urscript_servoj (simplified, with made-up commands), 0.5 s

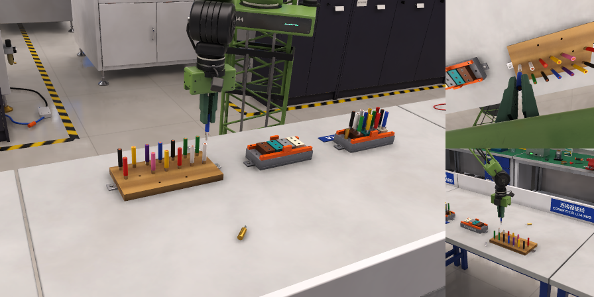R joints 0 57 86 0 37 -38, 977 2 136, 1 0 -100, 62 -78 1, 9. Torso joints 816. Base. Camera 1939 210 583, -87 -15 -46, -20 98 6
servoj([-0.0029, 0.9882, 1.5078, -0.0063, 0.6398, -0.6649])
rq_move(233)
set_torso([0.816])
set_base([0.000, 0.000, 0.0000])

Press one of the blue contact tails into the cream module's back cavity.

servoj([-0.1523, 0.9220, 1.7082, -0.0019, 0.5112, -0.5191])
rq_move(255)
set_base([0.000, 0.000, 0.0001])
